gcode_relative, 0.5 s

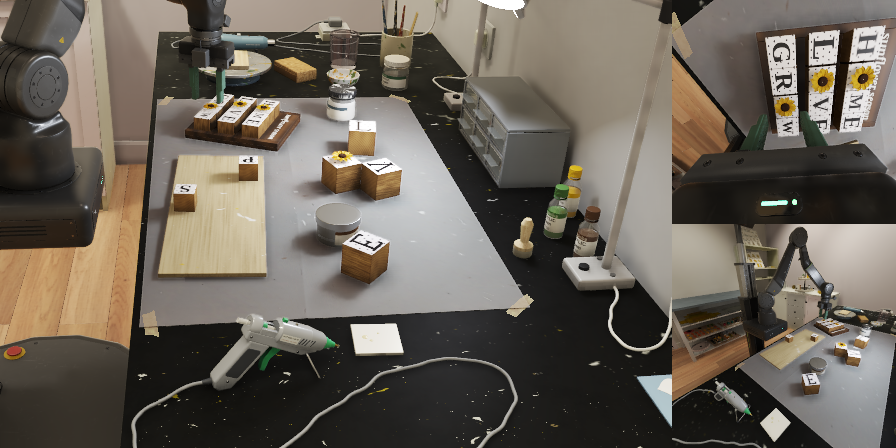R 381 319 82, 0 0 -100, 93 -38 0, 46. Base. Camera 371 -1443 764, 15 86 -49, 99 -15 5

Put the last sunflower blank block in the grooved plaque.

G91 G1 X-33.0 Y-31.9 Z51.6
